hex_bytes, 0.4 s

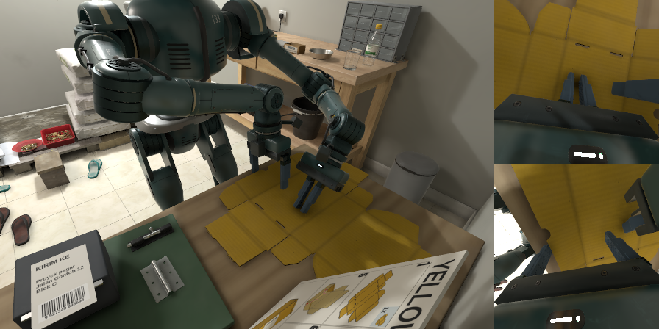R 73 430 545, 10 99 -12, 63 -15 -76, 101. L 149 448 454, -44 82 -38, -64 1 77, 11. Base. Camera 1286, 2 59 81, 100 -3 0

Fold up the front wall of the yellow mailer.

80580B7A779D7FF80D17F800800800800800800E51800800800
